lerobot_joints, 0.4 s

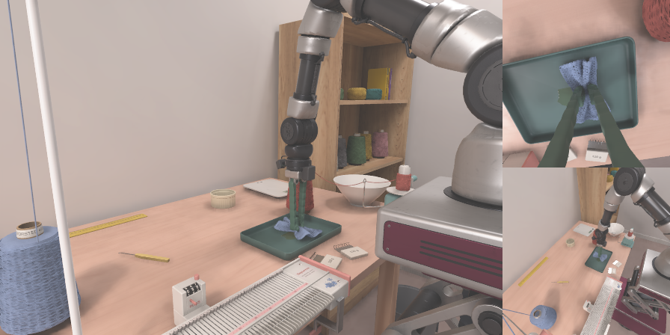R joints 5 50 -1 117 5 12 -10, 478 -42 23, -1 0 -100, 0 -100 0, 4. Torso joints 215. Camera -29 629 361, 70 -68 -21, -70 -71 -1
{"j1.pos": 4.8, "j2.pos": 49.7, "j3.pos": -0.9, "j4.pos": 117.4, "j5.pos": 4.6, "j6.pos": 12.4, "j7.pos": -9.8, "grip.pos": 4, "t1.pos": 215.2}

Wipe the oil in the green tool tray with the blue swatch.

{"j1.pos": 1.3, "j2.pos": 49.2, "j3.pos": -1.1, "j4.pos": 120.3, "j5.pos": 5.7, "j6.pos": 10.2, "j7.pos": -7.6, "grip.pos": 0, "t1.pos": 215.1}
